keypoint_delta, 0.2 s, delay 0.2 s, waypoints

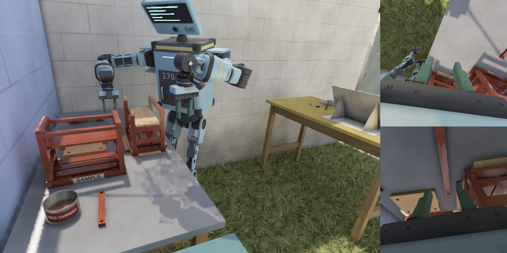R -475 436 1300, 10 96 -24, 89 2 45, 49. L -15 296 873, 1 100 0, -83 1 -55, 42. Base. Camera 1402, 1 37 93, 100 -4 0

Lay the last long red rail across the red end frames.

R501544501494500505499499495 L500501500 B500500500
